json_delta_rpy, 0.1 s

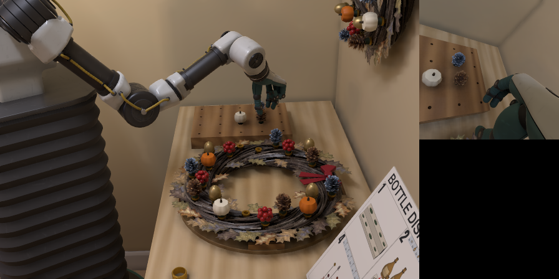R 603 -207 101, 0 0 -100, 91 40 0, 39, tips 15 20 124, 24 74 125, 6 74 126, -10 40 66, -21 39 59. Base. Camera -129 -1324 721, 39 79 -47, 88 -47 -6

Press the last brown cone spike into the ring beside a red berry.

{"arm": {"position": {"x": 7.3, "y": 14.7, "z": 0.7}, "rotation": {"roll": 0.1, "pitch": 0.1, "yaw": -0.8}}}
